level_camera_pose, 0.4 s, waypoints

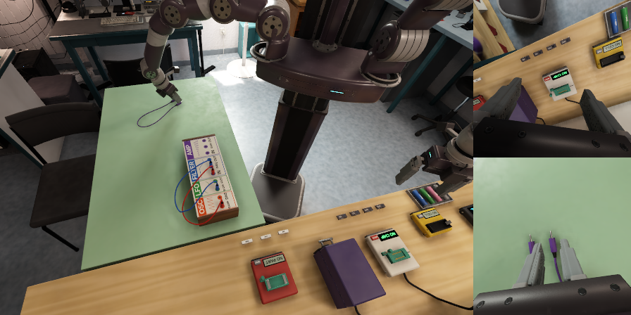R -275 721 914, 27 91 32, 76 0 -65, 28. L 514 500 306, 0 100 0, 95 0 -32, 94. Base. Camera 765, 3 79 61, 100 -4 0
R431680478527591532576500435028 L629625326500600500595500468094 B500500500

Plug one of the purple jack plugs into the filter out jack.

R432687479526591532577500436028 L629625327500600500595500468094
